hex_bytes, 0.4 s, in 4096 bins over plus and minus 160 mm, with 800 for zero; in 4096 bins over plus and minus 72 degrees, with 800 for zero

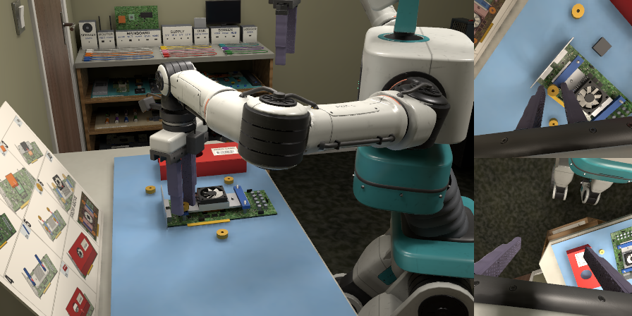R 123 267 1227, 0 100 0, -26 0 -96, 128. L -107 487 848, 0 100 0, 47 0 88, 32. Base. Camera 1393, 0 41 91, 100 0 0

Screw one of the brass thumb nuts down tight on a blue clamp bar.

8008008008008008000008008008007FF8012A2BF7800800800
